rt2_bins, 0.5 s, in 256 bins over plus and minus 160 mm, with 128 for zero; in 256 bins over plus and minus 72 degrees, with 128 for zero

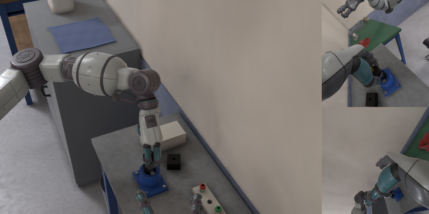R 692 -182 361, 23 96 17, 92 -16 -36, 119, tips 21 -14 152, 30 130 154, 6 130 155. L 747 148 142, -1 0 -100, 5 100 0, 36, tips 20 -28 153, 34 -85 155, 9 -85 154. Base. Camera 491 -685 1123, 25 71 -66, 94 -34 0

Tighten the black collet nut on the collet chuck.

0 128 128 128 128 128 128 0 128 128 128 128 128 128 128 128 128 128 128 127 129 128 201 159 128 132 128 128 123 128 128 123 128 128 128 128
